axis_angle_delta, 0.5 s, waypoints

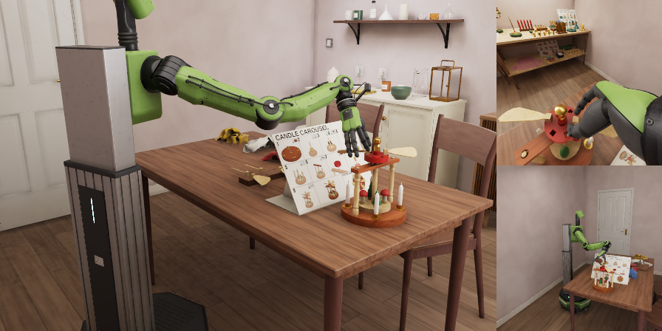R 408 -716 249, 25 -38 -89, -95 -28 -14, 66, tips 22 28 125, 22 65 125, 4 153 102, -18 144 98. Base. Camera -1091 -1284 672, 78 55 -30, 57 -82 -2

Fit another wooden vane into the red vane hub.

position: -0.1 0.0 1.1; rotation: -0.90 -0.44 -0.04 0.7; gripper: 6.4; thumb: 0.0 0.1 -0.1; index: 0.0 -0.1 0.0; middle: 0.0 0.0 0.0; ring: 0.0 0.0 0.0
